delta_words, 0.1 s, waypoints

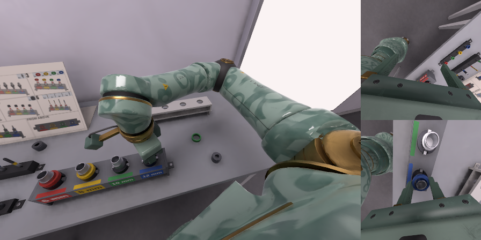R -98 327 180, -6 99 10, -62 -11 77, 41. L -455 198 -125, 0 100 0, -71 0 70, 110. Base. Head -34 46. Camera 1311, 0 72 70, 100 0 0

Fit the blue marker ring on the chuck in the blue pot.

R down 6 tipnear 5 tipright 4 close 10 L left 1 up 1 away 1 B500500499 E501500
